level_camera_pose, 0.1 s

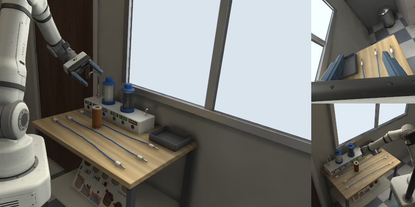R -245 285 1081, 79 46 -40, -60 48 -63, 76. Camera 616, 3 33 94, 100 -8 0
R439571520579546460440548437076

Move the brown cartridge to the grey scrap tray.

R437575525573555460432553449076
